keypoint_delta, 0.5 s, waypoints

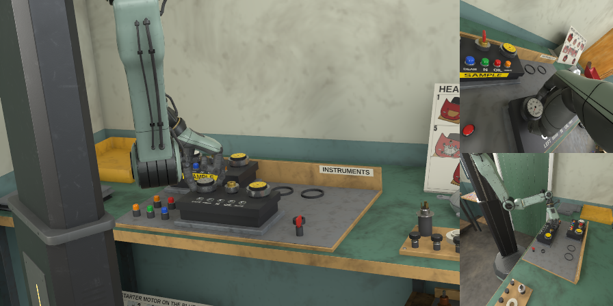R -122 645 1883, 0 100 0, 96 0 27, 32, tips 12 21 148, 20 90 150, 8 54 76, -14 52 67. Base. Camera 747, -3 29 96, 100 9 0

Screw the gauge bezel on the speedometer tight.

R498499503514501517488501480t515515498i501486498m500500500r500499500 B500500500
